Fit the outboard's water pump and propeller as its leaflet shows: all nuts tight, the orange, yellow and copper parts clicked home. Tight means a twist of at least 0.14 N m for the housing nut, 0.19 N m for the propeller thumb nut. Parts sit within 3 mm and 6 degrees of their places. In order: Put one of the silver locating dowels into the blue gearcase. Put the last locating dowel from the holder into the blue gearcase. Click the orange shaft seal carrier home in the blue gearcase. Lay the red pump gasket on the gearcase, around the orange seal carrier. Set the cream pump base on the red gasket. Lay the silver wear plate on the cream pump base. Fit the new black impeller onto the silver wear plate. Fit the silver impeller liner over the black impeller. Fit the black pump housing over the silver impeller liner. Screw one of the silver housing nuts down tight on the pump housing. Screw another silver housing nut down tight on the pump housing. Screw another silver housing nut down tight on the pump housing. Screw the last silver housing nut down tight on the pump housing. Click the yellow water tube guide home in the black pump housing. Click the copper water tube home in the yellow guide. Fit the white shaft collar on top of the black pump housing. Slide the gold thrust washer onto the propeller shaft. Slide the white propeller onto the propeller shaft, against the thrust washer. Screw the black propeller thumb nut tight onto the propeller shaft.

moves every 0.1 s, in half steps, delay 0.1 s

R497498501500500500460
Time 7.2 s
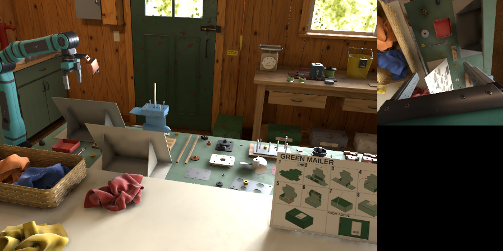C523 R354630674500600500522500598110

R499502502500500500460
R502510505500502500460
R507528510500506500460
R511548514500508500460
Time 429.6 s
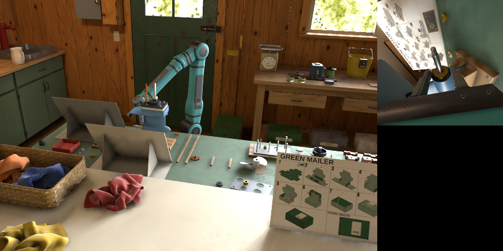C523 R436707721515532407507594534048

R547494580515514516500
R576494569517516521500
R599486542513512525500
R610478510507504527500
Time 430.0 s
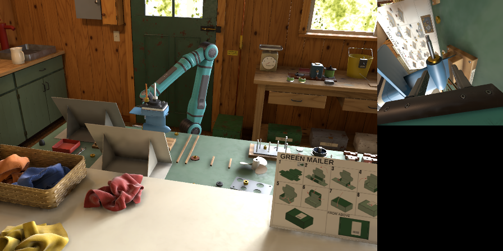C523 R446706735504541409501591541056

R614472486502498525500
R612468471497492521500
R610468464495488515500
R608470459494484513500
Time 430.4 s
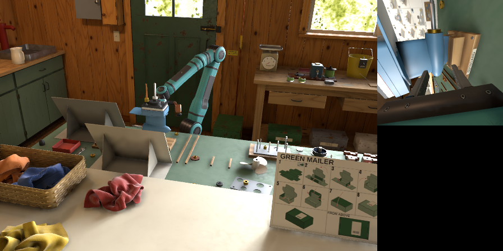C523 R467701731499542409486590542056

R609472457495482511500
R612470456494480508500
R613470454492480507500
R613470450493480506500
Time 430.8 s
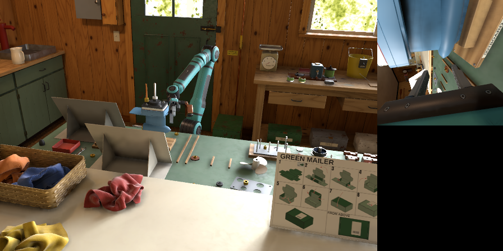C523 R487696723505540408476589537056

R613474450493482506500
R613478448496482505500
R614482446498484504500
R616486442501486503500
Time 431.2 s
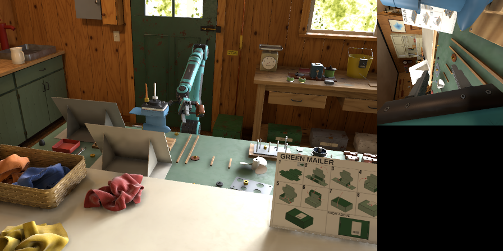C523 R508692714513537408468590531056

R615492440503488503500
R615494435505490504500
R610496431505494504500
R606494425506498505500
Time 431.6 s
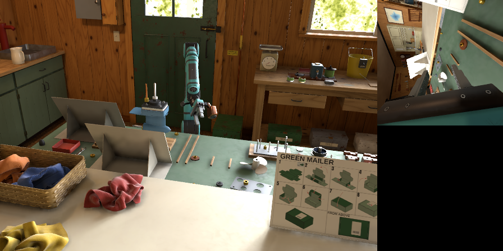C523 R529690702517539410464588531056

R601492421504502506500
R597490416504506506500
R591488414504510506500
R588488412503514508500
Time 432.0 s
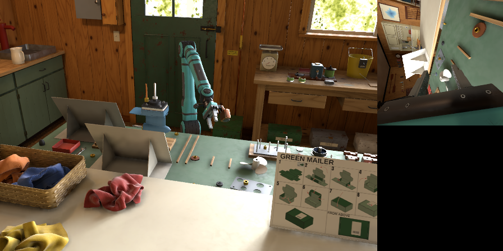C523 R547690687512543411462585535056

R584492411505518509500
R582498410508520510500
R580504411512524512500
R577508412514528513500
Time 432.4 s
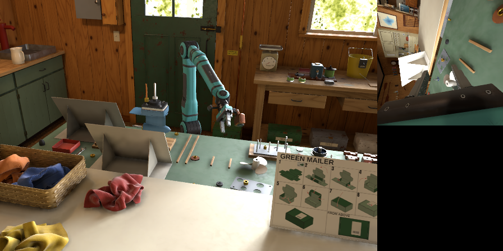C523 R563689669499548412461581544056

R574512413516532514500
R571514416518534514500
R564516426520534513500
R557518436520534513500
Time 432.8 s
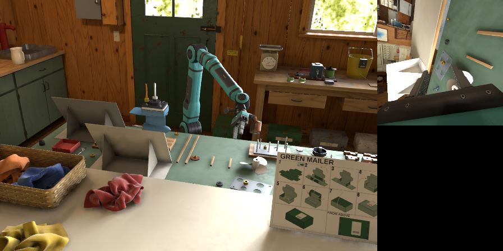C523 R576692653476556421466572561056

R549520450522534514500
R547524460525534513500
R543528473527532512500
R539532480527530512500
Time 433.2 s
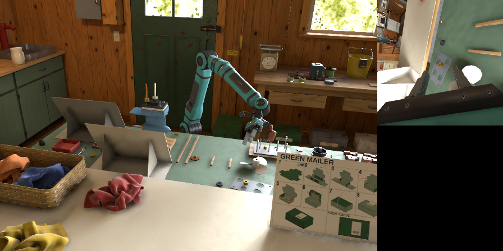C523 R586696643455564438475558578056

R535534491530528511500
R531534499532526512500
R527534508534524511500
R525532513537522510500
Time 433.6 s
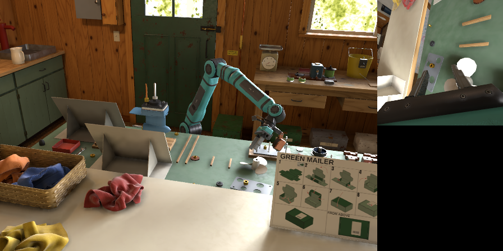C523 R593703641441571461487540591056

R520530518536520507500
R517528521534518507500
R512524521530514507500
R509520519528512506500
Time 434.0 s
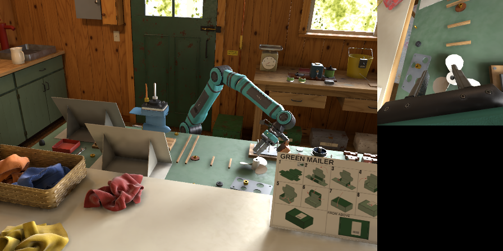C523 R597710644434574485497517598056

R508512517523510504500
R507508514519508502500
R504506511513506501500
R501504507508504501500
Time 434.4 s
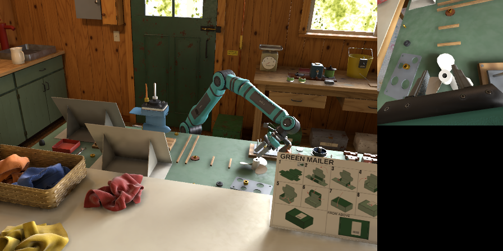C523 R599713647432573500502503600056

hold
hold
R498496504
hold
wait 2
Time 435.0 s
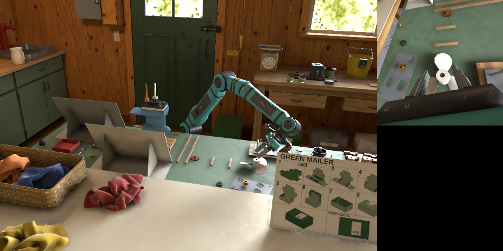C523 R599713647432573502503500600056

hold
hold
R497496503
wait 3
R499504502
R499512502
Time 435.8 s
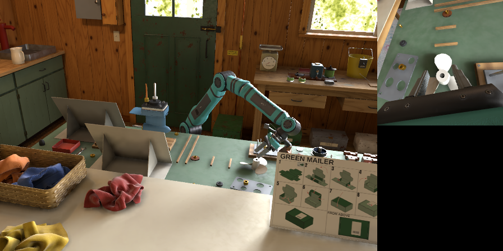C523 R599713647432573502503500600056

R499522502500502500500
R499528502
R499530502
R499528502
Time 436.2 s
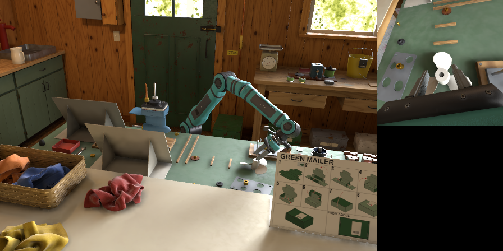C523 R599718647432573503504500600056

R499524502
R499518502
hold
hold
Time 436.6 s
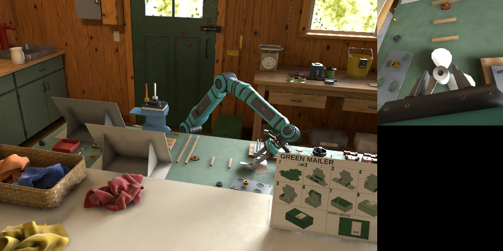C523 R599723647432573503504500600056

hold
R499496502500500500475
hold
hold
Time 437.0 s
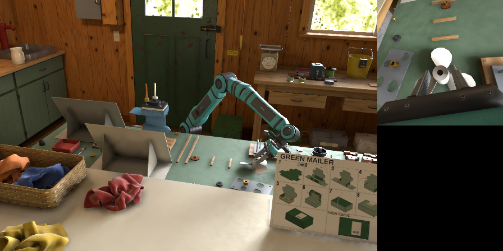C523 R599723647432573503504500600039

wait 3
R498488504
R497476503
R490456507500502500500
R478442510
